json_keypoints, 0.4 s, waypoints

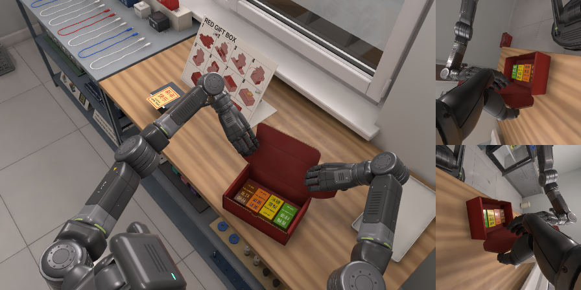R 646 -137 190, 35 30 -89, -65 76 0, 63, tips 15 8 125, 21 86 126, 4 85 126, -12 86 121, -27 87 109. L 644 143 190, 36 -30 -89, 64 77 0, 62, tips 15 -9 124, 21 -86 126, 4 -85 125, -13 -86 122, -28 -87 109. Base. Camera -8 -229 1115, 51 37 -78, 58 -81 -1
{"right": {"points": [603.6, -173.2, 296.1, 672.7, -168.6, 189.8, 619.5, -105.6, 190.0], "thumb": [14.9, 8.1, 124.7], "index": [21.0, 85.6, 125.7], "middle": [4.1, 85.5, 125.5], "ring": [-12.2, 85.6, 121.5], "little": [-27.1, 87.2, 109.2]}, "left": {"points": [601.0, 178.7, 296.6, 670.1, 174.5, 190.3, 617.6, 111.5, 190.3], "thumb": [15.0, -8.6, 124.4], "index": [21.1, -85.9, 125.8], "middle": [4.1, -85.4, 125.4], "ring": [-12.5, -85.6, 121.7], "little": [-27.8, -86.7, 109.1]}, "base": [0.0, 0.0, 0.000]}

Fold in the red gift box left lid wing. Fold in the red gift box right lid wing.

{"right": {"points": [599.6, -173.5, 295.5, 665.9, -165.3, 189.3, 618.6, -109.3, 189.4], "thumb": [15.1, 14.1, 124.8], "index": [21.0, 82.3, 124.7], "middle": [4.1, 81.8, 125.5], "ring": [-12.2, 79.5, 121.5], "little": [-27.1, 81.2, 109.2]}, "left": {"points": [596.8, 178.8, 295.5, 663.6, 171.5, 189.4, 616.2, 114.6, 189.4], "thumb": [15.1, -14.8, 124.5], "index": [21.1, -81.8, 125.8], "middle": [4.1, -82.5, 125.4], "ring": [-12.5, -79.5, 121.7], "little": [-27.8, -81.6, 109.1]}, "base": [0.1, 0.0, 0.000]}
